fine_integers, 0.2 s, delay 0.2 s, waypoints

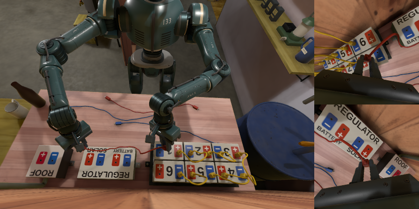R 630 -280 199, 23 -3 -97, 77 -61 20, 17. L 632 75 265, 41 17 -90, -59 -70 -40, 17. Base. Camera 767 7 836, -49 4 -87, -2 100 6
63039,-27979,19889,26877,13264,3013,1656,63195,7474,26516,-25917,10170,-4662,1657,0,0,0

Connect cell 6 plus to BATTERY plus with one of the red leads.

65949,-22926,21889,28350,11734,5749,0,68212,6564,29516,-27671,7008,-6908,0,-1,-64,0
